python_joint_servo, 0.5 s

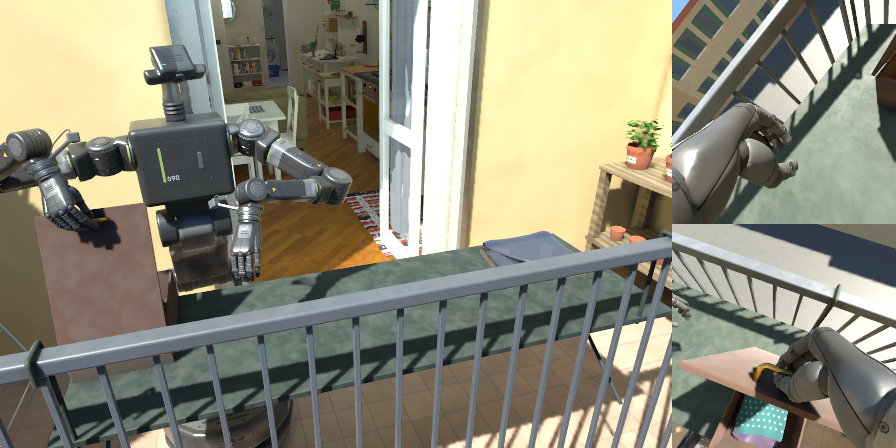R joints 77 78 -49 126 100 -86 66, 342 -249 1161, -25 45 -86, 95 -7 -32, 0, tips 15 43 123, 21 57 126, 4 50 124, -13 49 122, -28 51 109. L joints 58 41 -65 121 44 -78 47, 433 91 977, 0 0 -100, -91 42 0, 21, tips 15 -29 124, 21 -65 125, 4 -64 125, -12 -65 122, -27 -67 109. Torso joints 356. Base. Camera 1563 -31 1623, -86 30 -42, 34 94 -4
right.servo_j([1.338, 1.353, -0.852, 2.200, 1.738, -1.493, 1.154])
right.gripper.move(0.000)
right.move_thumb(0.015, 0.043, 0.123)
right.move_index(0.021, 0.057, 0.126)
right.move_middle(0.004, 0.050, 0.124)
right.move_ring(-0.013, 0.049, 0.122)
right.move_little(-0.028, 0.051, 0.109)
left.servo_j([1.015, 0.719, -1.131, 2.112, 0.768, -1.362, 0.813])
left.gripper.move(0.021)
left.move_thumb(0.015, -0.029, 0.124)
left.move_index(0.021, -0.065, 0.125)
left.move_middle(0.004, -0.064, 0.125)
left.move_ring(-0.012, -0.065, 0.122)
left.move_little(-0.027, -0.067, 0.109)
torso.move(0.356)
base.move(0.000, 0.000, 0.000)

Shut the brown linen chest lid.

right.servo_j([1.331, 1.353, -0.855, 2.194, 1.733, -1.488, 1.145])
right.move_thumb(0.018, 0.057, 0.117)
right.move_index(0.020, 0.038, 0.118)
right.move_middle(0.004, 0.047, 0.122)
right.move_ring(-0.013, 0.048, 0.122)
left.servo_j([1.015, 0.719, -1.132, 2.110, 0.768, -1.362, 0.812])
left.move_index(0.021, -0.066, 0.125)
